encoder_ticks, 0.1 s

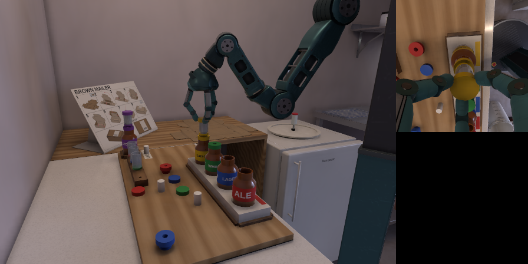R joints -52 24 119 -16 -105 -165, 362 314 1116, 0 0 -100, -89 -46 0, 31, tips 0 -21 151, 24 14 152, -20 12 152. Torso joints 821. Base. Camera -162 963 1314, 62 -73 -28, -77 -64 0
1453,2323,3400,1861,852,169,31,0,-21,151,24,14,152,-20,12,152,821,0,0,2048

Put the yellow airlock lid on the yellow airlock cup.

1453,2316,3392,1863,867,173,16,1,2,139,-10,-6,130,13,-2,132,821,0,0,2048
